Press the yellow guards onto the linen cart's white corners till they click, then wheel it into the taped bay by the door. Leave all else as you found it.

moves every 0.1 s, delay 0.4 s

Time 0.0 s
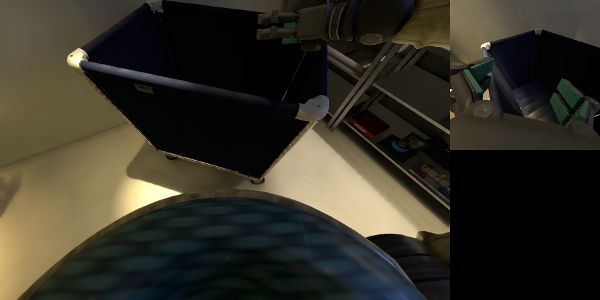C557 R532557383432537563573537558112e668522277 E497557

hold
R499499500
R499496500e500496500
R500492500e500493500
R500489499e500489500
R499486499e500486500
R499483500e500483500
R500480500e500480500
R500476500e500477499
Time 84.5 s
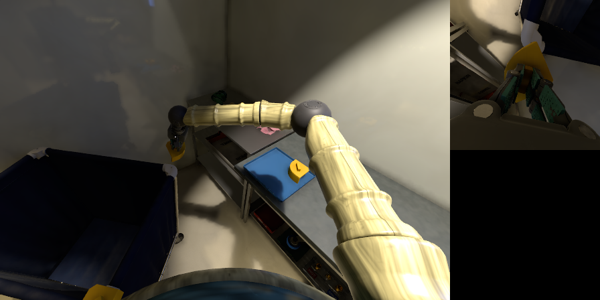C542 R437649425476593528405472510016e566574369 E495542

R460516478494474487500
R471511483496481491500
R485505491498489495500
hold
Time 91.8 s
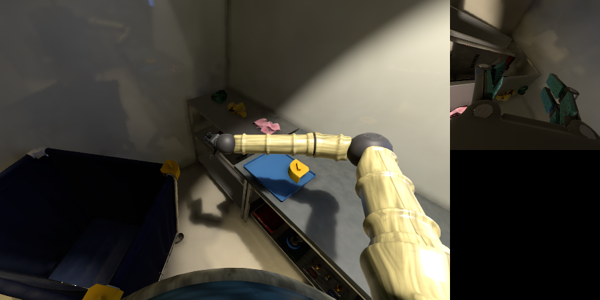C542 R487653436470557576437428529082e613595354 E495542

R563502496494527524500e531514469
R561502494491527522504e527509472
R558503492489528520500e523503477
R555504490487529519500e520501480
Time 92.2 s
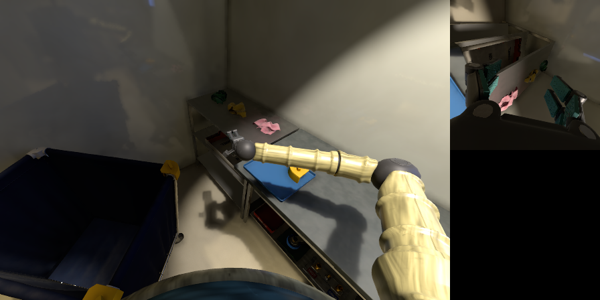C542 R515652436484550585484413547096e631608339 E495542

R553504489486529518503e517498483
R552504487484529517505e515496485
R549503486483528516500e513494487
R547504485482528515500e512494488
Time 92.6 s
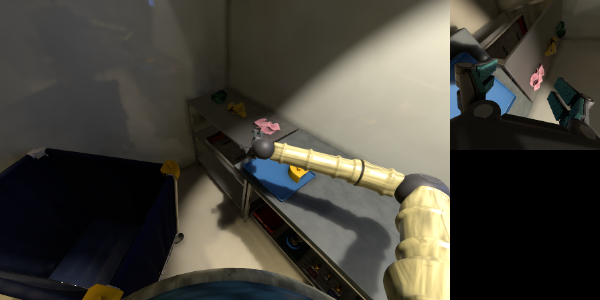C542 R541652432500558581534423554104e644612326 E495542

R545504484481528515500e511493489
R544504484480528515503e509495490
R543503484479527514500
R541504484479527514500
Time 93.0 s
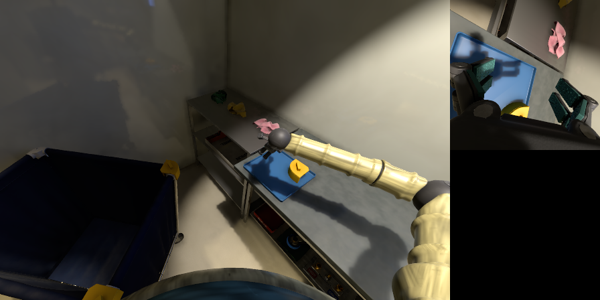C542 R564653426513577563574450545109e651610318 E495542

R539503483478527514500
R536502484479524513500e506498492
R529501487483519510500e504500494
R519502490488513507500
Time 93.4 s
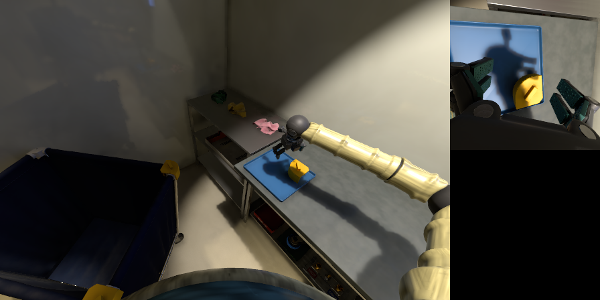C542 R585655418512595528598483514112e657607311 E495542

R508500495494506503500
hold
hold
hold
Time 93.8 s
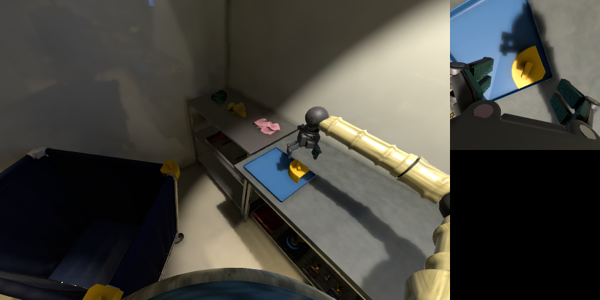C542 R598656412500600502599500486112e660606308 E495542

hold
R498511501499500500460
R497523501499500500460
R497529502500500500460
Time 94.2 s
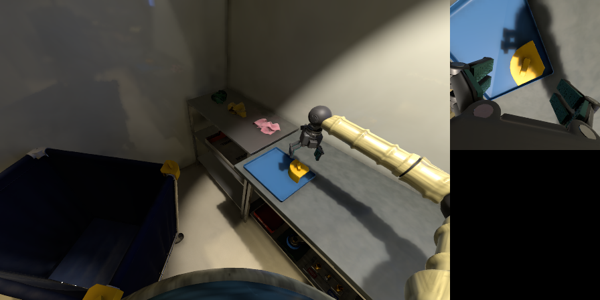C542 R599656412500600500599500485112e660606308 E495542

R499529501501500500460e497512499
R499526500501500500474
R499520499500500500500
R499511500
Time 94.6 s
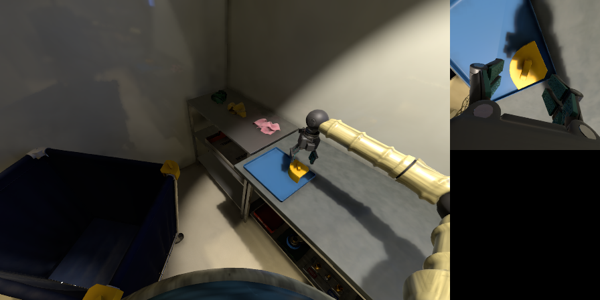C542 R598663412500600499599500485072e659607309 E495542

R499503500
hold
R499499499500500500460
R499499500
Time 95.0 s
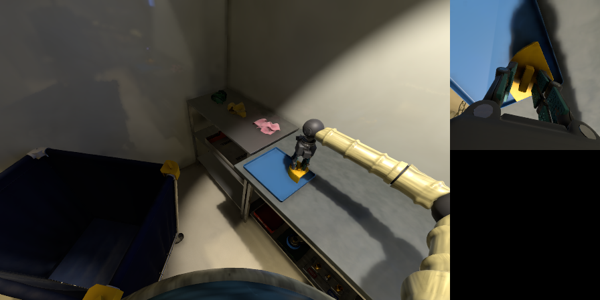C542 R598673412500600499599500485040e658611308 E495542

hold
hold
hold
hold
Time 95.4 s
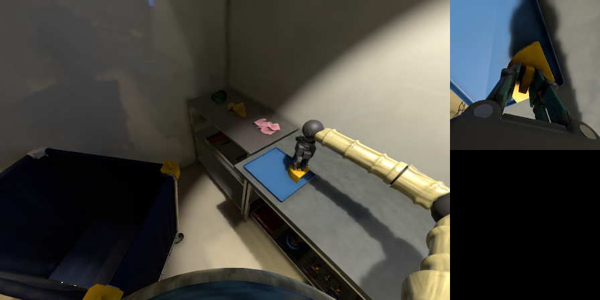C542 R598674412500600499599500485018e658612308 E495542

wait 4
R499481499
R498463499
R496450499502500500500e504487500
R490447499505500499500e504487500
R475453499515500498500e506488496
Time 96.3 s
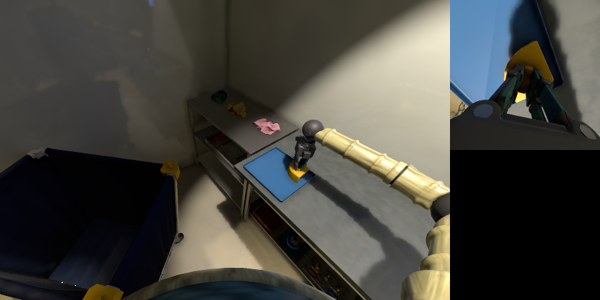C542 R598671412500600499599500485016e658611308 E495542

R458462498525500498500e507493492
R445472495530500498500e505502492
R439479493531500499500e499508498
R436487491527500502500e494514504
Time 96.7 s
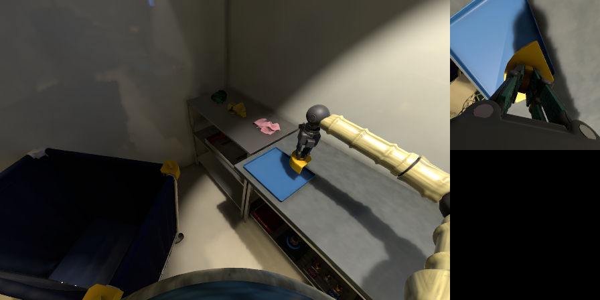C542 R595651413501600507599500485016e660606309 E495542

R435491488522499504500e488518511
R434495485516498506500e484521515
R436497482512497507500e480522517
R437497479510497508500e478523518
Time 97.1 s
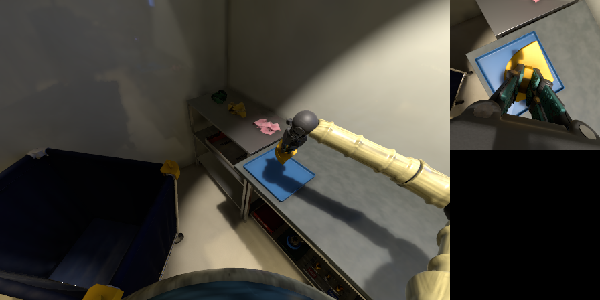C542 R571640411504587549599504485016e661606307 E495542

R438496477509497509500e476525518
R439495475508496510500e474526517
R443494474507496510500e472524516
R451494477507497508500e475522514
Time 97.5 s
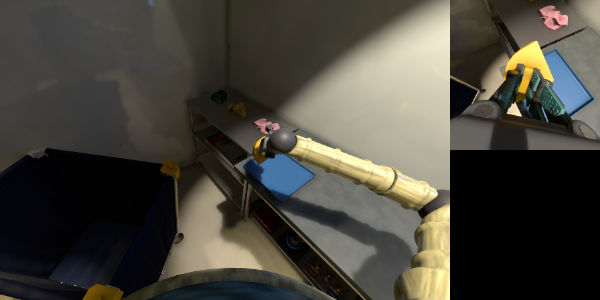C542 R539638403494572569598517491016e651617315 E495542

R463495482505498507500e479518510
R480497490503498504500
R494498497501499501500
R500499499
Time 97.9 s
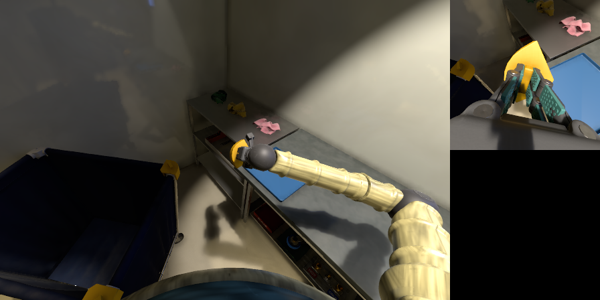C542 R514635392481562576595531499016e639628323 E495542

hold
hold
hold
R500500500
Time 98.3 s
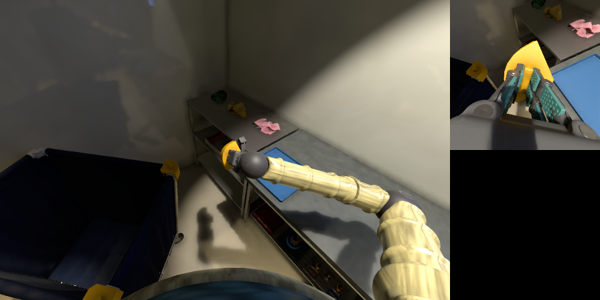C542 R509634390478559577594534501016e636630324 E495542

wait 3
R500500500 B500500502
B498500506
B496500512
B493500519
B491500526
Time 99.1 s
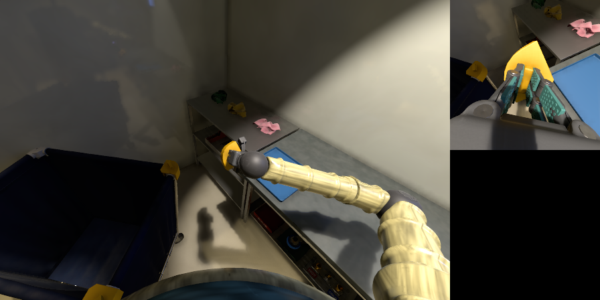C542 R509635390478559577594534501016e636630324 E495542

R498499499 B489500533
B487500539
B485499544
R499499499 B484499550
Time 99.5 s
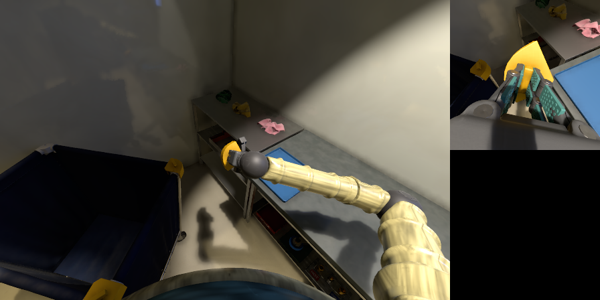C542 R509635390478560577594534501016e636630324 E495542

R498499499 B482499554
B480499560
B479499564
B477498568
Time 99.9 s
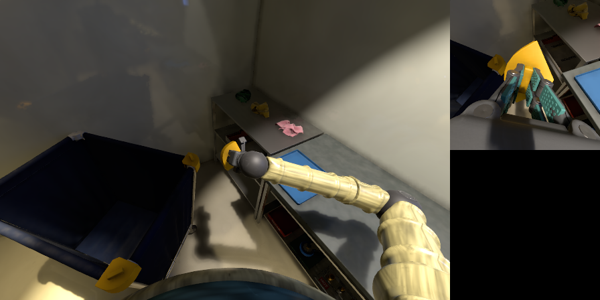C542 R509635390478559577594534501016e634630326 E495542

B475498572
R499499499 B475498574
R499499499 B474498577
B474498579
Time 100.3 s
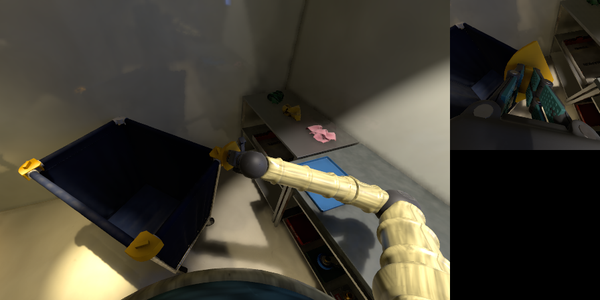C542 R508635390478559577594534501016e636630325 E495542

B473498580
B472498581
B472498582
B472497583
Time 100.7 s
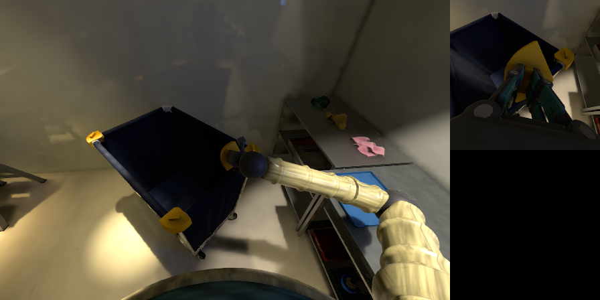C542 R508635390478560577594534501016e632630328 E495542

B473497582
B474498579
B474498578
B474498576
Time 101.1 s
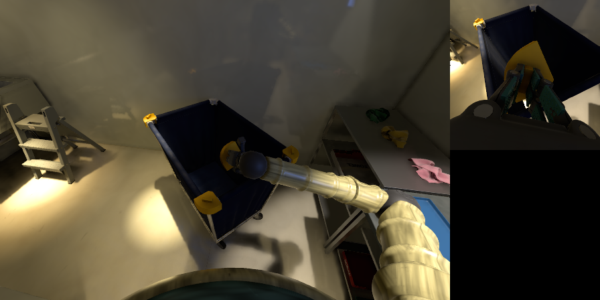C542 R508635390478559577594534501016e636630325 E495542

B474498575
B476498571
B478498568
B479498563
